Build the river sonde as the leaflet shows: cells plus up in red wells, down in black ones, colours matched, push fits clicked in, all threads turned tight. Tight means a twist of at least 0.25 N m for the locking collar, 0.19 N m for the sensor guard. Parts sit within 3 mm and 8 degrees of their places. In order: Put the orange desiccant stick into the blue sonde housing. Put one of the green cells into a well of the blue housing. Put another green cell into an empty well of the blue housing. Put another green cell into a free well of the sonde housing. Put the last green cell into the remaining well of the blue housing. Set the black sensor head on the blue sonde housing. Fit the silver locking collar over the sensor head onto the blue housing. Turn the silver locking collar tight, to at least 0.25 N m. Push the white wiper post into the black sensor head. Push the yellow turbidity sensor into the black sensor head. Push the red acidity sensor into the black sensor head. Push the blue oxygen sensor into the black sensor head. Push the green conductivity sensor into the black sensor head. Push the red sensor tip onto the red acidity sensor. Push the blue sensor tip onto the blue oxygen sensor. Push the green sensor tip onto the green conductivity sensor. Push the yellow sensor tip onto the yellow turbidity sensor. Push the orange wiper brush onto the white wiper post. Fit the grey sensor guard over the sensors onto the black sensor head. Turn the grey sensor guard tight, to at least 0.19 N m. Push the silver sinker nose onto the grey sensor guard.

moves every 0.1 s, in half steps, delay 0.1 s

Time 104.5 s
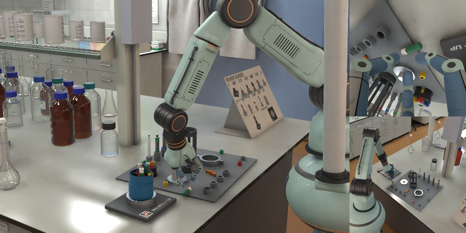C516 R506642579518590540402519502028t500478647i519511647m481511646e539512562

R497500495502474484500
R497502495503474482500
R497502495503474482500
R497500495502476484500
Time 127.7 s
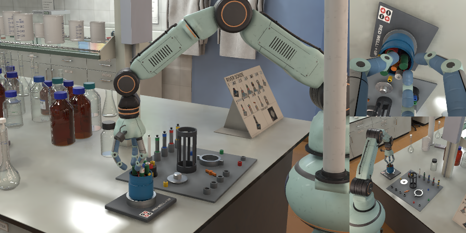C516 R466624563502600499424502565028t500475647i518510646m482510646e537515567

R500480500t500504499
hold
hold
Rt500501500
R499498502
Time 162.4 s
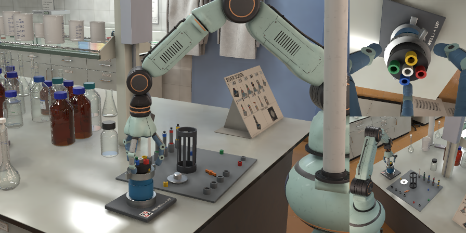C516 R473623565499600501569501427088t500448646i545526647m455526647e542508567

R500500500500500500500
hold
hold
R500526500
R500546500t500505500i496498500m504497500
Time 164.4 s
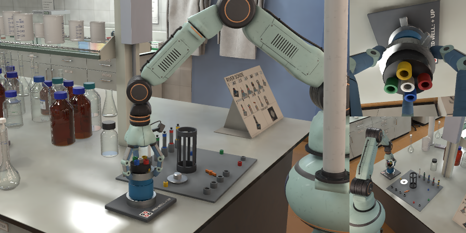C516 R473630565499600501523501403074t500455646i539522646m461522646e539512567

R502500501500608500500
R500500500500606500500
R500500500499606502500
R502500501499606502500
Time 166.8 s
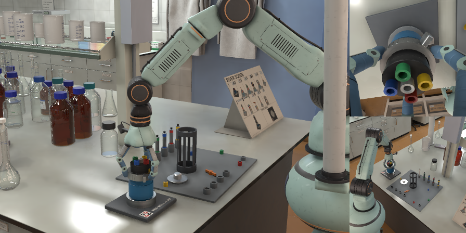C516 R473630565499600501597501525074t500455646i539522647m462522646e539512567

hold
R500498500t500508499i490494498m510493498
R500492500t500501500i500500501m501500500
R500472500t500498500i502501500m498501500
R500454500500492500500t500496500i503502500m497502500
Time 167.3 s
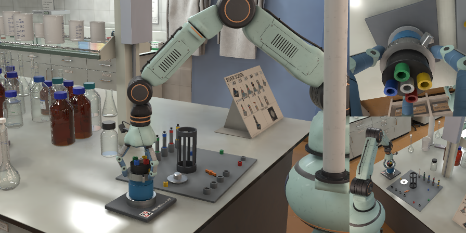C516 R473630565499600501597501523075t500454647i539523647m461522647e539512567

R500464500500456500500t500493500i506503499m494503500
R502490501501416498500t500495500m495503500
R498500499501396498500i503502500
R498500499501392498500
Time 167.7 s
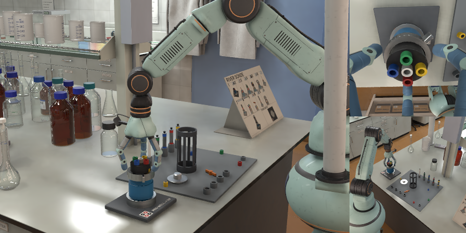C516 R473624565499600501585501553087t500448647i545526647m456525647e542509567

R500500500500394500500
R502500501500394500500
R502500501501392498500
R500500500501394498500
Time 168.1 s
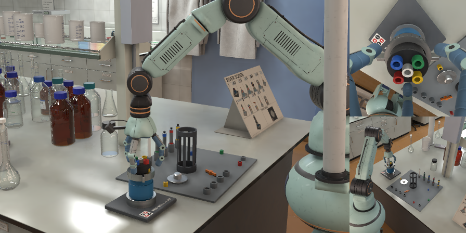C516 R473624565499600501520499598089t500448647i545527647m455526647e542509567

R498502499501394498500
R500500500500394500500
R500500500500392500500
R499500502501392498500
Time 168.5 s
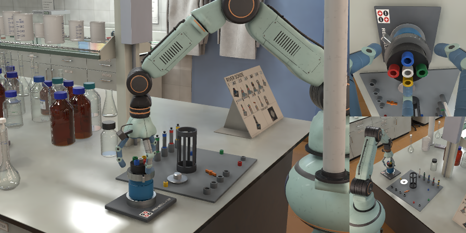C516 R473624565499600501444499583089t500448647i545527647m455526647e542509567

R500500500501394498500
R500500500501392498500
R500500500501394498500
R500500500501394498500
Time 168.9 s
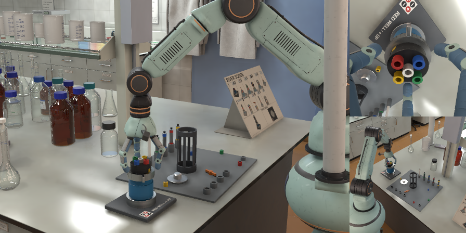C516 R473624565499600501401499516089t500448647i545527647m455526647e542509567

R500500500501394498500
R500500500501392498500
R500500500501392498500
R500500500501390498500
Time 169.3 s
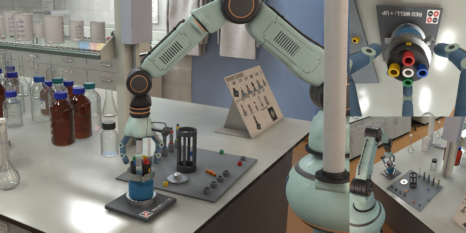C516 R473624565499600501419500441089t500448647i545527647m455526647e542509567

R500500500500394500500
R500500500500394500500
R500500500501392498500
R500500500501394498500
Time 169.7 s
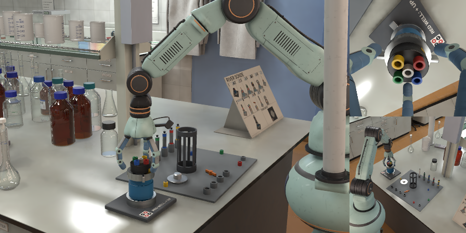C516 R473624565499600501488501401089t500448647i545527647m455526647e542509567

R500500500501392498500
R500500500500398500500
R500500500500436500500
R500500500500478500500
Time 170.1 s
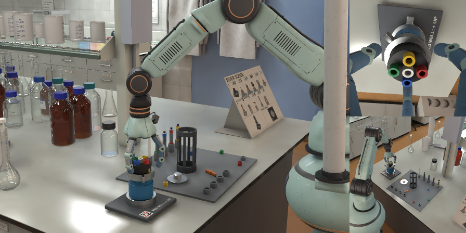C516 R473624565499600501562501421089t500448647i545527647m455526646e542509567

hold
hold
R500526500
R502548501t500505500i496497500m504497500
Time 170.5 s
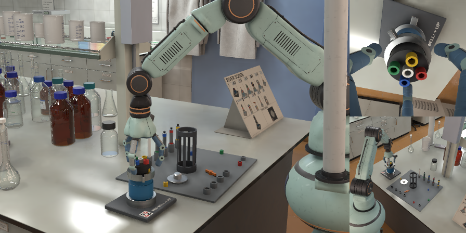C516 R473624565499600501569502428089t500448647i545527647m455526647e542509567

R500538500
Rt500505500m504498500
Rt500505500i496498500m505498500
Rt500505500i496498500m505498500
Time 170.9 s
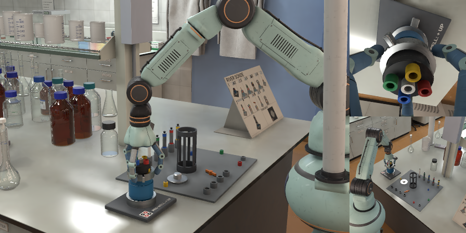C516 R472631565499600501569501428080t500452647i542524647m458524647e539512567

Rt500499500i496498500m504498500
Rt500502500
Rt500509498i489494498m511494498
Rt500516497i482490496m518489496
Rt500518496i479488494m521488494
R502500501500508500500i480488495m520488495
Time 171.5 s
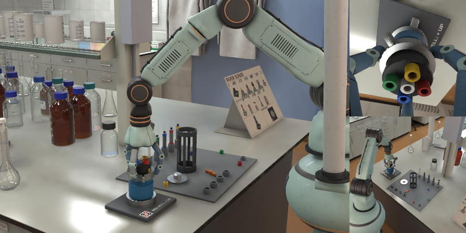C516 R473630565499600501569502428074t500455646i539523647m461522646e539512567

R502500501500542500500
R500500500500578500500
R500500500500596500500
R500500500499600502500
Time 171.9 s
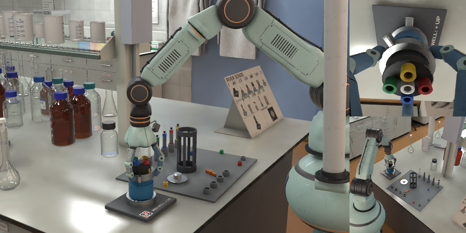C516 R473631565499600501544501410074t500455646i539522646m462522646e539512567

R502500501499602502500
R502500501500600500500
R500500500500600500500
R500500500499600502500
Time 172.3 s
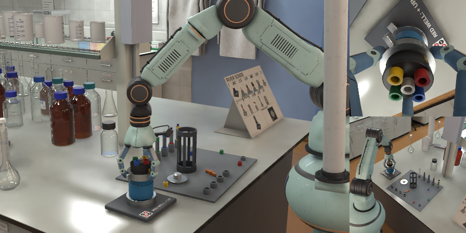C516 R473631565499600501471501404074t500455646i538523646m461522646e539512567

R502500501499600502500
R502500501500598500500
R500500500500598500500
R500498500499600502500
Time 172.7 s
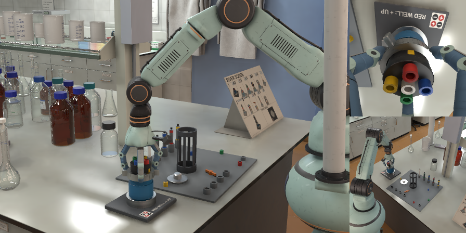C516 R473631565500600501413500450074t500456646i539523646m461523646e539512567

R500498500501600502500
R500500500501600502500
R501498498499600502500
R500498500499602502500
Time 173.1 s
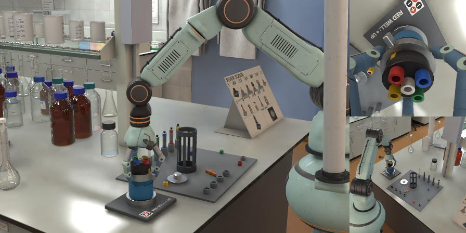C516 R473631565499600501402499522074t500455646i539523646m461523647e539512567

R500498500500600500500
R500498500500598500500
R500498500501600502500
R500498500501602502500
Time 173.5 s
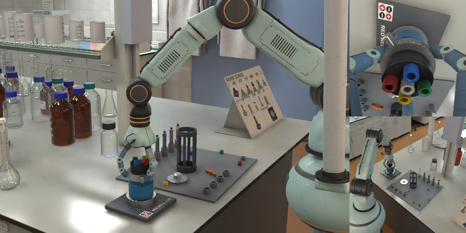C516 R473631565500600500444500583074t500455646i539523647m461523647e539513568

R500498500499600502500
R500498500499592502500t500516497m519486494
R500498500502558501500
R498498499502524501500i476493494m515482494
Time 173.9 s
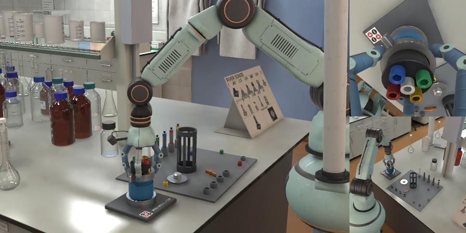C516 R473631565499600500513500599074t500455646i542519647m464526646e539512568

Ri474497494m512479495
Ri473498494m511477495
Rt500512498i482494496m511485496
Rt500504499i493499499m503494499
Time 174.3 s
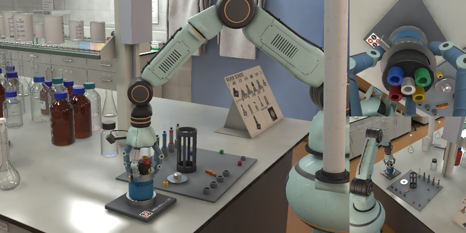C516 R473631565499600501521500598074t500455646i542517647m466527646e539512567

R500498500500506500500t500499500i501500500m500501500
Rt500497500i503501500m498502500
Rt500495500i504502500m496502500
Rt500493500i504507500m491501500
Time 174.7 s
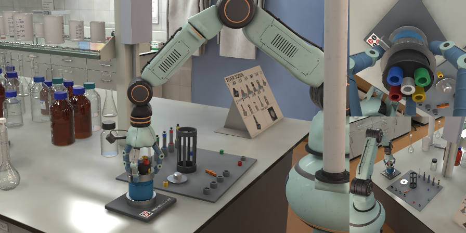C516 R473631565499600501522500597078t500453646i544518647m464529646e539512567

Rt500495500i502507500m491498500
Rt500498500i500506500m494497500
R500498500i499503500
R500484500
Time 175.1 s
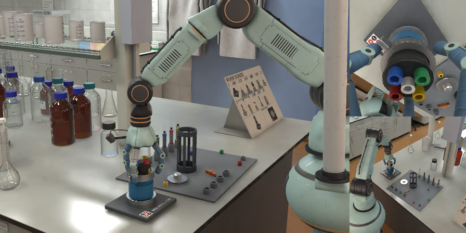C516 R473631565499600501523500597090t500447646i547525647m455528646e539512567

R500468500i499501500m500499500
R499448502
R500432508500496500500
R501424529500488500500
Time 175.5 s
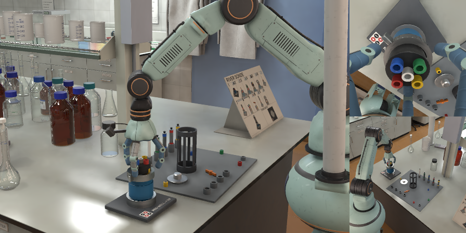C516 R473624565499600501523500597090t500447646i546526647m455527646e542509567

R503428552501478498500t500506500i495497500m505497500
R502442573501470498500t500513500i490494500m511494500
R501458583499466498500i490494500m510494500
R502472585499464498500t500512500i490494500m510494500
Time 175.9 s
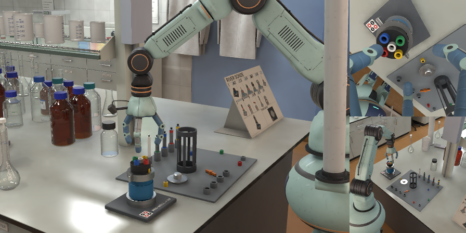C516 R473609575499600501508499600079t500453646i542524647m459524646e548503572

R502482585500464500500t500511500i489494500m510494500
R502488587500464500500t500511500i489494500m510494500
R502492587501464498500t500511500i489494500m510494500
R501494589500462500500t500511500i489494500m510494500
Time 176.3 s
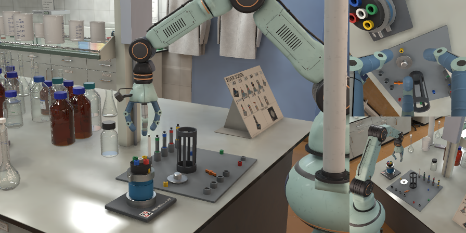C516 R473604594499600500481500598050t500468646i529517647m471517646e549503580

R501498589500462500500i493496500
R504502588502464501500t500504499i494496498m506497498
R502504585502464501500t500503500i496498500m503498500
R502508585500464500500t500503499i494497498m505497498
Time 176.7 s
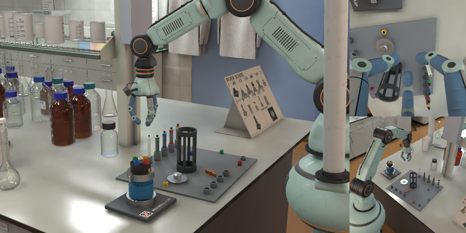C516 R474604613499600500455500589028t500479646i519511647m481511646e549506589

R503514583501464498500t500508497i489493495m511494495
R503522582500466500500t500501500i498499499m501499500
R502530579500468500500t500504498i494496497m505497498
R502548571502470501500t500498501i502501502m498501502
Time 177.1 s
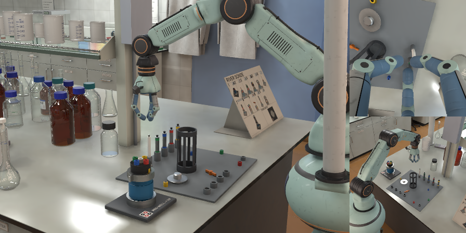C516 R474607632500600499433501574012t500484644i511506643m488507643e547512598

R502560554502476501500t500504499i495497498m505497498
R500552531500486500500t500497502i503502502m498501502
R499536512t500497502i506504503m495503503
R499520502i507504503m494503503
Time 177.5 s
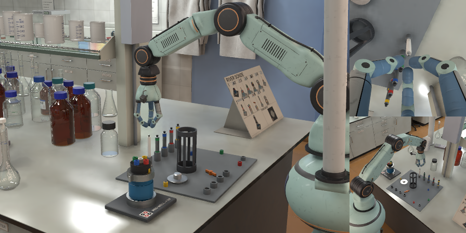C516 R474618644500600499421501561010t500485645i509505643m489506644e543521605

R500506500502500501500
hold
hold
R500512500
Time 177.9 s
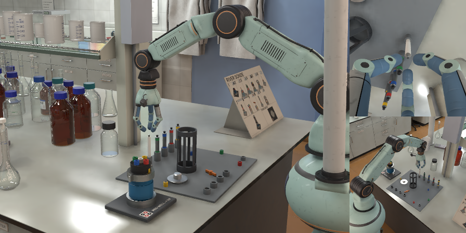C516 R474620644500600500420500560021t500481646i516509646m484509647e543523605

R499526502
R499538502
R500540500
R500534500
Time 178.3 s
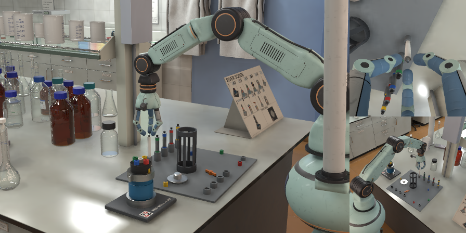C516 R474625644500600500420500560022t500481646i516509646m484509647e542525606

R500522500
R500510500
hold
hold
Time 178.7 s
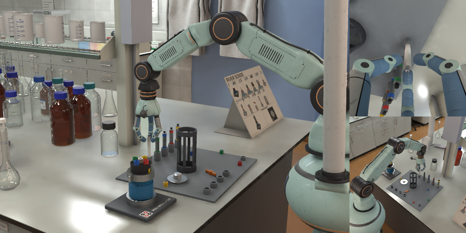C516 R474630644500600500420500560022t500481646i516509646m484509647e541527607

R500500500t500505500i496498500m504498500
hold
Rt500505500i496498500m505498500
Rt500505500i496497500m505497500
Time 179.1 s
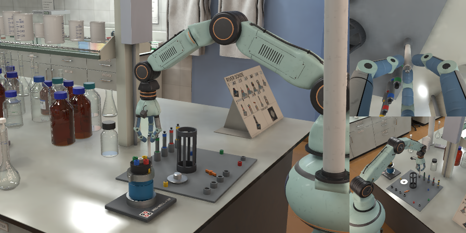C516 R474630644500600500420500560014t500485647i513508647m487508647e541527607

Rt500505500i496497500m504497500
Rt500505500i496497500m505497500
Rt500504498i494497497m506496497
Rt500512493i484491489m516491489
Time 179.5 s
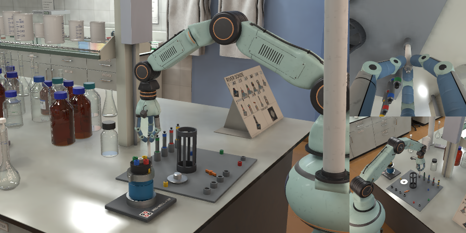C516 R474630644500600500420500560008t500489648i511506648m489506648e541527607

Rt500519487i476486481m524486480
Rt500520487i475486480m525485480
R500498500
R500486500m524486481
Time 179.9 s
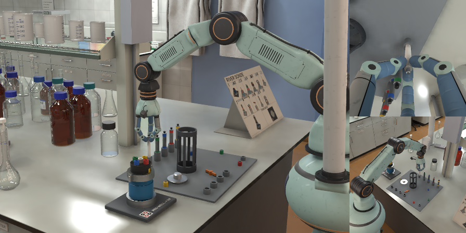C516 R474630644500600500420500560005t500490646i510506646m491505646e541527607

R500470500i476486482
R500454500
R500446500
R501438496500498500500
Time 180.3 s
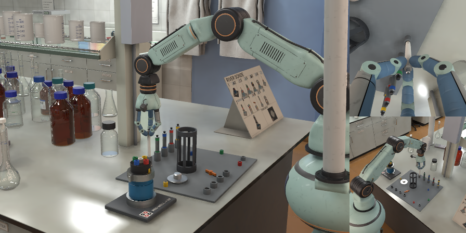C516 R474623644500600500420500560005t500490646i510505646m491505646e542525606

R501434488500494500500
R499430465500484500500
R497434441500476500500
R497442425500468500500
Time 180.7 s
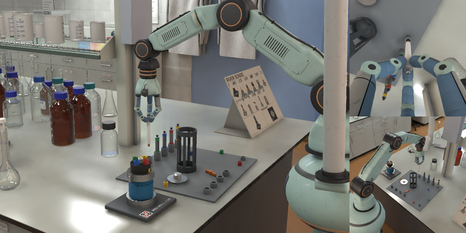C516 R474608639500600500416500554005t500490646i510505646m491505646e545517602

R498452421501466498500
R496460420499466498500
R497466418498464499500
R497470417500464500500
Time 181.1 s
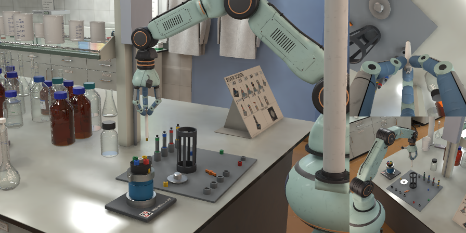C516 R474598622500600500405500530005t500490646i510505646m491505646e549507593

R497470417501466498500
R497472417499466498500
R497474417498464499500
R497474417498464499500
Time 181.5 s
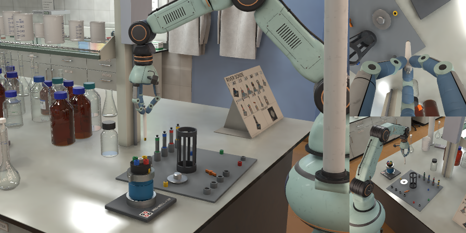C516 R473592603500600501400500504005t500490646i510505646m491505646e552501584

R498474415500464500500
R499478417500464500500
R498480419498464499500
R498486421499466498500
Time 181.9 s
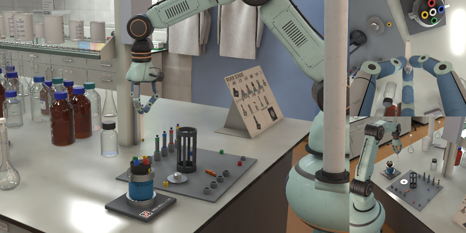C516 R473587585500600501403500477005t500490646i510505646m491505646e554497576

R496492422501466498500
R496504427500468500500
R498518435498474499500
R500526459498484499500
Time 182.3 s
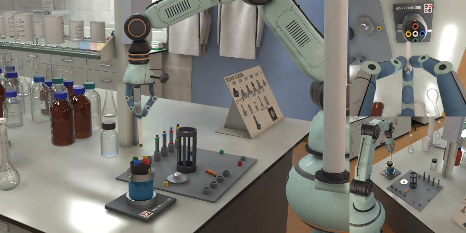C516 R473587569500600502411501454005t500490646i510505646m491505646e555497569

R499526479500490500500
R500516494
hold
hold
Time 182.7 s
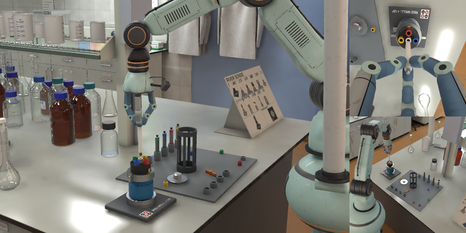C516 R473591565501600502414501449005t500490646i510505646m491505646e553498567

hold
R499504502498500499500
R499510502
R500514500
R500514500
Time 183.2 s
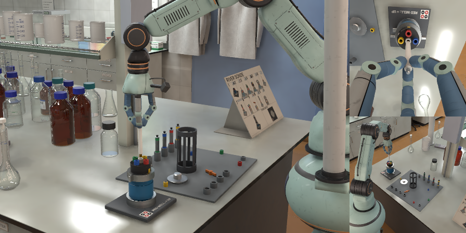C516 R473592565501600501414501449005t500490646i510505646m491505646e553498567

R500516500
R500516500
R500516500
R500518500
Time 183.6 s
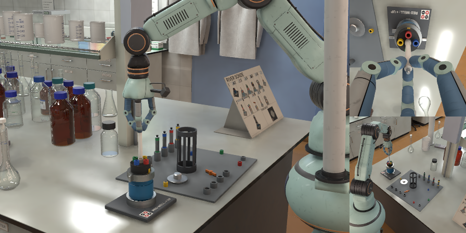C516 R472596565501600501414501449005t500490646i510505646m491505646e552499567

R502522501
R500526500
hold
hold
R500514500
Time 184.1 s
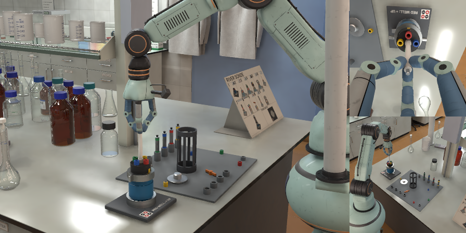C516 R473596565500600501414500449005t500490645i510505645m491505645e551499567

R500506500
R498498499
R498492499
R500490500
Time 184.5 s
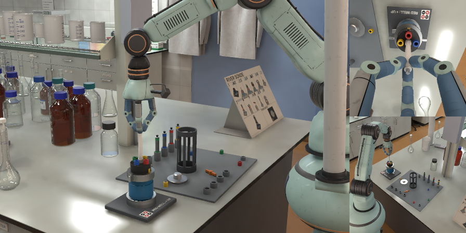C516 R473596565501600501414501449005t500490646i510505645m491505645e551499567

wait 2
R500496500t500510495i487493492m513493492
R501498498t500501500i499500500m501500500
Rt500498500i502501500m498501500
R500496500t500496500i503502500m497502500
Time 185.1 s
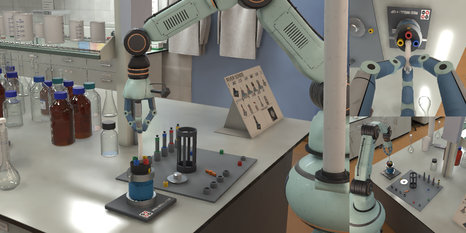C516 R473596565501600501414501449008t500488647i511506646m490506646e552499567

R500484500t500497499i503502499m497502499
R500468500
R500452500t500498500i502501500m498501500
R502442507i501501501m498501501
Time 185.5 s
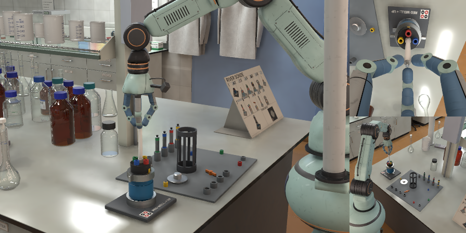C516 R473591565501600501414501449015t500485646i514507646m487508646e553498567

R508450533t500498501i501501501
R513464561500498500500t500496501i503502501m496502501
R519486586500496500500i503502500
R523504601500496500500
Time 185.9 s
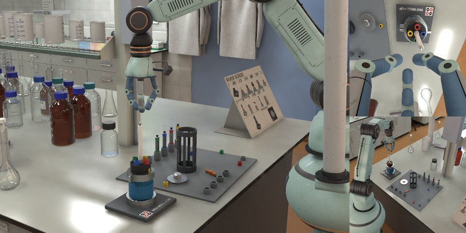C516 R474581574500600501415500448021t500481647i516509647m484509647e557495570

R526516608500496500500m499501500
R526524606500494500500
R524528606500494500500
R524532606500496500500
